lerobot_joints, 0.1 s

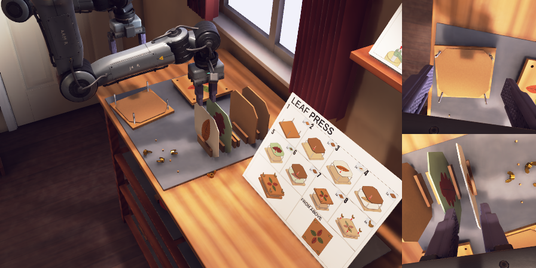R joints -3 2 4 108 11 -104 -104, 411 -296 201, 2 1 -100, -100 1 -2, 32. L joints -14 3 -30 118 -16 -105 -40, 281 55 204, 0 0 -100, 100 6 0, 94. Torso joints 765. Base. Camera -77 -1310 1024, 32 69 -65, 91 -42 1
{"right_j1.pos": -3.0, "right_j2.pos": 2.1, "right_j3.pos": 3.9, "right_j4.pos": 107.6, "right_j5.pos": 11.1, "right_j6.pos": -104.1, "right_j7.pos": -103.9, "right_grip.pos": 34, "left_j1.pos": -14.1, "left_j2.pos": 3.0, "left_j3.pos": -30.2, "left_j4.pos": 118.2, "left_j5.pos": -16.4, "left_j6.pos": -105.1, "left_j7.pos": -40.5, "left_grip.pos": 100, "t1.pos": 765.1, "forward.pos": 0.0, "left.pos": 0.0, "turn_left.pos": 0.0}

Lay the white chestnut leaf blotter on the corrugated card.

{"right_j1.pos": -2.9, "right_j2.pos": 2.4, "right_j3.pos": 5.0, "right_j4.pos": 107.3, "right_j5.pos": 9.1, "right_j6.pos": -104.7, "right_j7.pos": -107.5, "right_grip.pos": 34, "left_j1.pos": -14.1, "left_j2.pos": 3.0, "left_j3.pos": -30.2, "left_j4.pos": 118.1, "left_j5.pos": -16.4, "left_j6.pos": -105.2, "left_j7.pos": -40.5, "left_grip.pos": 100, "t1.pos": 765.0, "forward.pos": -0.1, "left.pos": 0.1, "turn_left.pos": 0.0}
